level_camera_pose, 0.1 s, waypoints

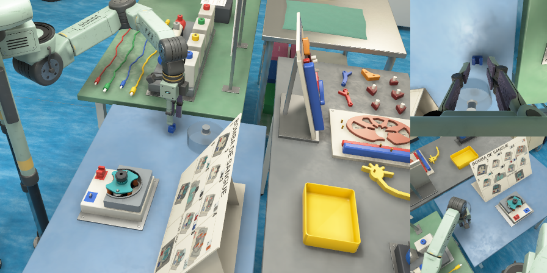R -55 913 1142, 0 100 0, 32 0 95, 35. Base. Camera 975, 4 66 75, 100 -6 0
R486728536500600500532500595035 B500500500

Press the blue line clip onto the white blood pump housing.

R486732534500600500532500595035
